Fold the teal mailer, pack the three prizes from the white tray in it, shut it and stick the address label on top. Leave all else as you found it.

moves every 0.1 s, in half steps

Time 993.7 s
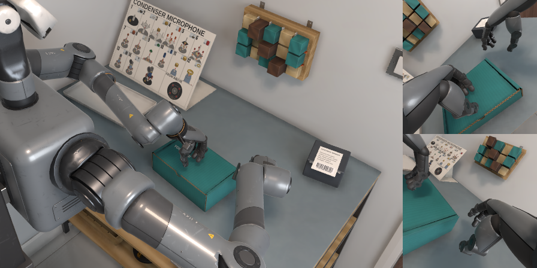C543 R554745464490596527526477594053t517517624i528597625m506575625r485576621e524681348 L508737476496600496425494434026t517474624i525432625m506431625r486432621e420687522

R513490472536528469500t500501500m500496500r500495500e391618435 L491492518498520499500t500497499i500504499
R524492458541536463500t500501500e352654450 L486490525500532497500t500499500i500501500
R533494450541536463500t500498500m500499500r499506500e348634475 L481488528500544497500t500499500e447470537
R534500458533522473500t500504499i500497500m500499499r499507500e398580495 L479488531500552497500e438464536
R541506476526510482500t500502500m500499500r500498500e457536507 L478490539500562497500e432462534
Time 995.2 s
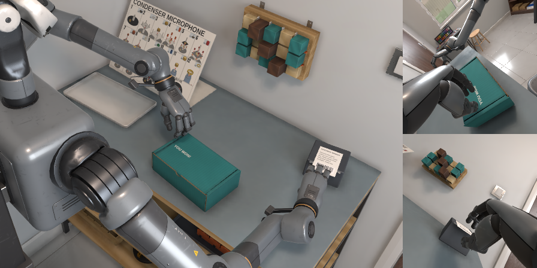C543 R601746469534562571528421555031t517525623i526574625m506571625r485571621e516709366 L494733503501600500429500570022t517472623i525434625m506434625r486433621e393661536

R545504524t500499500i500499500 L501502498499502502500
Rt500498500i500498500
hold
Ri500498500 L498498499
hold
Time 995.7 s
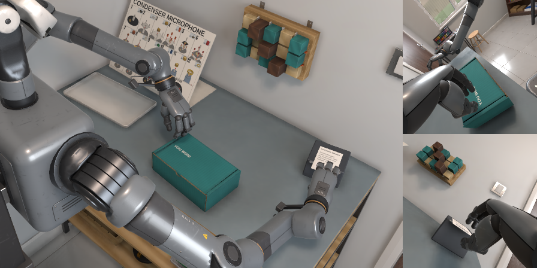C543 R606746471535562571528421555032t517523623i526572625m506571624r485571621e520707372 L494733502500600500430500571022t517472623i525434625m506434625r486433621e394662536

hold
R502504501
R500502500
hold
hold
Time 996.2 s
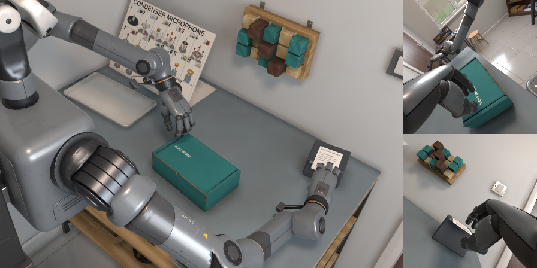C543 R607747472535562571528421555031t517523623i526571625m506571624r485571621e520707373 L494733502500600500430500571022t517472623i525434625m506434625r486433621e394662536

hold
R508504519
R517506538
R520506546500500497500
R519506542
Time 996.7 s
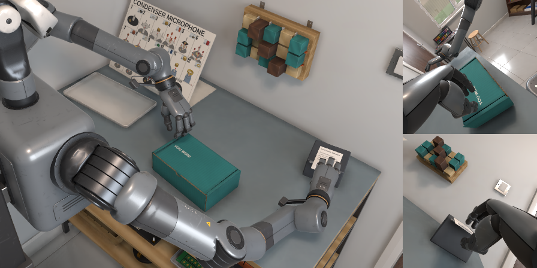C543 R610749479535561571527421555031t517523623i526571625m506571624r485571621e522707382 L494733502500600500430500571022t517472623i525434625m506434625r486433621e394662536

R512502527
R504500508500502500500
hold
hold
hold
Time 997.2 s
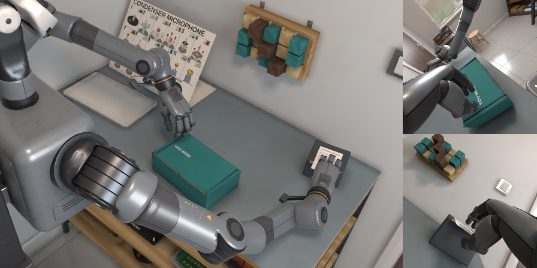C543 R611749481536561570527421555031t517523623i526571625m506571624r485571621e523707387 L494733502500600500430500571022t517472623i525434625m506434625r486433621e394662536

hold
R500498500
hold
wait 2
R500498500
hold
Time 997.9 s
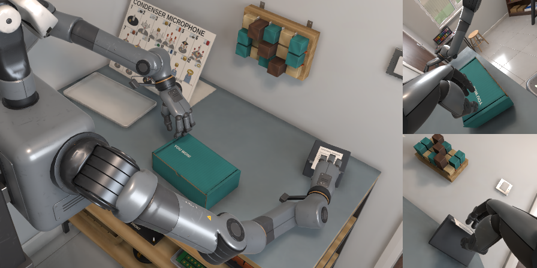C543 R611748481536561570527421555031t517523623i526571625m506571624r485571621e523707386 L494733502500600500430500571022t517472623i525434625m506434625r486433621e394662536

Rt500504500i500495500m500496500r501494500
hold
Rt500504500i500495500m500496500r501494500
Rt500504500i500495500m500496500r501494500
Ri500495500m500496500r501494500
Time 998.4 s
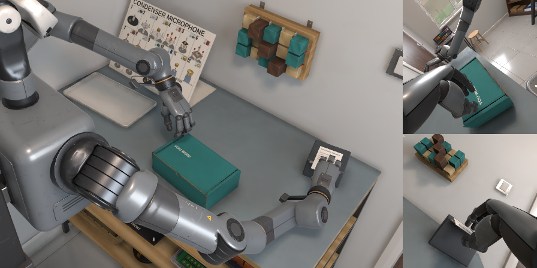C543 R611748481536561570527421555020t517528623i525564625m506566624r486563621e523706386 L494733502500600500430500571022t517472623i525434625m506434625r486433621e394662536

Rt500503500i500495500m500496500r501494500
Rt500503500i499495500m500495500r501494499
Rt500504500i500495500m500496500r501494499
Rt500504500i499495500m500495500r501494500
Rt500504500i499494500m500495500
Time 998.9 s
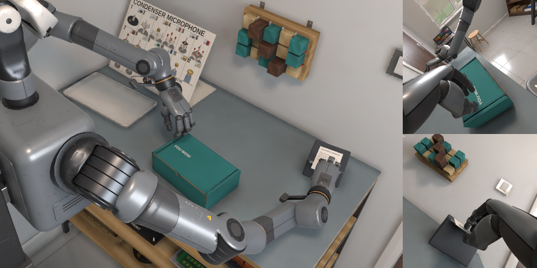C543 R611748481536561570527421555008t517533623i524557625m506559624r487554621e523706386 L494733502500600500430500571022t517472623i525434625m506434625r486433621e394662536

Rt500504500i499494500m500495500r500497500
Rt500504500m500495500
Rt500505500i500499499m500495500
Rt500502500i500496499m500500499r500498500
Rt501506498i500494498m500499499r500496500
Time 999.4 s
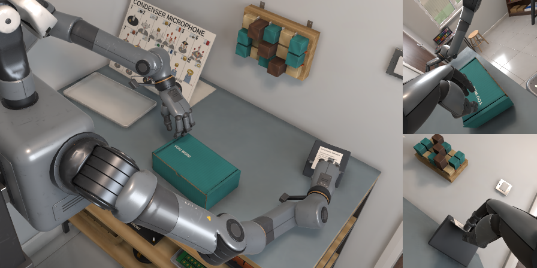C543 R611748481536561570527421555004t517534624i524554625m506555625r487551621e523707386 L494733502500600500430500571022t517472623i525434625m506434625r486433621e394662536

Rt501508497i499493498
R500496500503500500500t501509497m500498499r500498499
R500488497507500498500r500498499
R496478495508500496500i499494498 L500500500
R496468492509500494500t501507498i499493498m500499500
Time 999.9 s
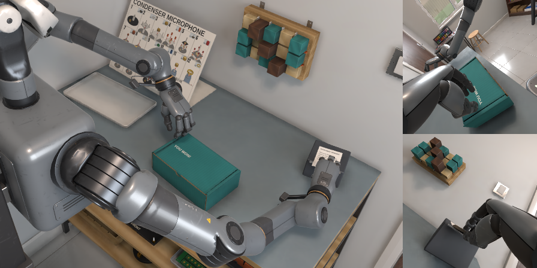C543 R611744481537557573525418551000t517537623i524551625m506553623r487549621e522707385 L494733503500600500430500571022t517472623i525434625m506434625r486433621e394662536

R494456488511500496500t501508498m500498500
R492446487512500494500t501508498i499494498m500497499
R492446484509500494500
R492450481t501508498i499494498
R489452474503500500500m500497499
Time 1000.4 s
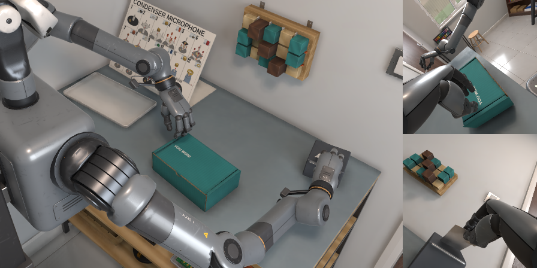C543 R609731477540550577522414545000t517538623i524550625m506553624r487548621e521707375 L494733502500600500430500571022t517472623i525434625m506434625r486433621e394662536

R484458468
R486468472
R494484485
hold
hold
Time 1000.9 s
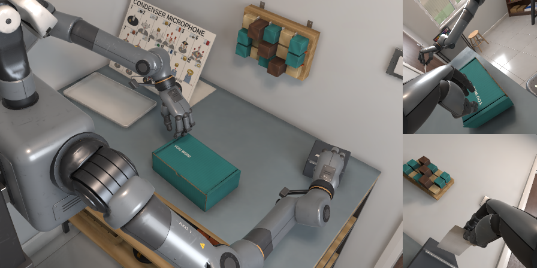C543 R607725472540550577522413545000t517538623i524550625m506553624r487548621e519707367 L494733502500600500430500571022t517472623i525434625m506434625r486433621e394662536

hold
Rm500496498
R468494499500492500500
R416486499500480500500
R380484496500470500500
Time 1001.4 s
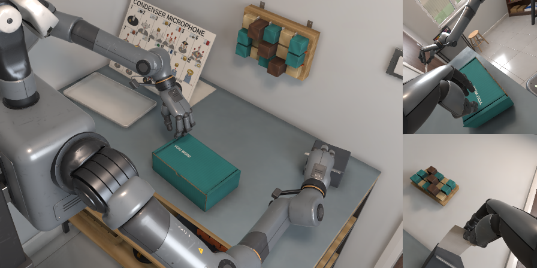C543 R595724472532550580518414547000t517538623i524550625m506552624r487548621e518706362 L494733503500600500430500571022t517472623i525434625m506434625r486433621e394662536

R368482498500464500500
R370486502500460500500
R375490506502458501500
R377494510502454501500
R375498513500448500500
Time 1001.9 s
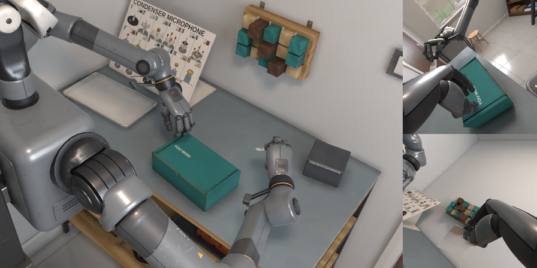C543 R560721474500550587499413550000t517538623i524550625m506552624r487548621e517697349 L494733502500600500430500571022t517472623i525434625m506434625r486433621e394662536

R371500518500440500500 L501500498
R365502523500432500500
R368502525497428500500
R377504527496428499500
R397504523497440498500 L501500498
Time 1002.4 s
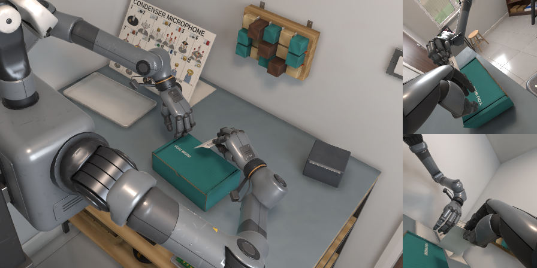C543 R524722480451552570470414542000t517538623i524550625m506552624r487548621e527690360 L494733502500600500430500571022t517472623i525434625m506434625r486433621e394663536

R421506518497454498500
R453512512495470496500
R478524509 L501500498
R495534504495496496500 L502500497
R500540500495500494500m500495498 L502502497
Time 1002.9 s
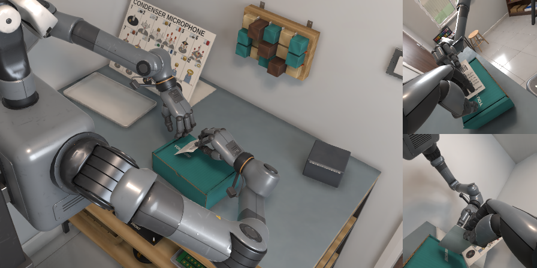C543 R515728482441556558460417539000t517538623i524550625m506552624r487548621e529692370 L495733502500600500430500571022t517472623i525434625m506434625r486433621e394663536

R505540496492500491500 L511504488
R510542490488500489500 L524512475500498500500
R514536488487500488500 L535518464
R512534487487500488500 L541524459
R511530488488500486500 L539526462
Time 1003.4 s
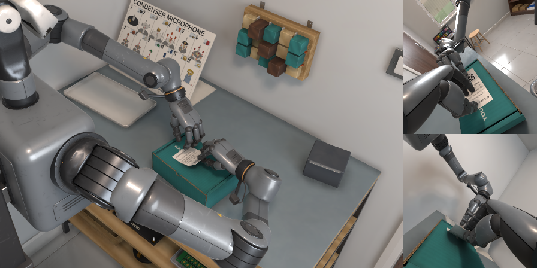C543 R518739479448568552452426548000t517538623i524550625m506551624r487548621e530691370 L503738494500600500429500571022t517472623i525434625m506434625r486433621e402666534

R510526490488500486500 L529528472
R508516493490500490500 L516528482e523508493
R504506495 L507528490
R500500497498500499500 L504526495
L502528497
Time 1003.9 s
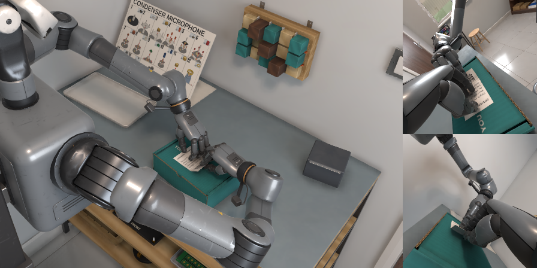C543 R520742477452573548448432552000t516537624i524549624m506550623r487548621e531689370 L506745490500600500429500570021t517472623i525434625m506435624r486433621e408669532

L501522498
hold
R498500503 Li500499500m500497501
Lt500501500m500496501
Li500499500
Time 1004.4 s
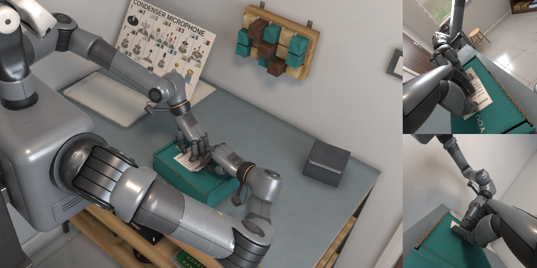C543 R519742477452573548448432552000t516536624i524549624m506549623r487548621e531689370 L506746490501600500429501570021t517472623i525435624m506436624r486433621e409670532

Rt501505499i500498499m500500499 Lm500495501
Rt500501500i500501500m500501500
Rt500499500r500501500 L500512497i500498500
Rt500499500i500503501m500503501r500502500 Lt500501501m500494502
Rt500499499i500505501m500504501r500503500
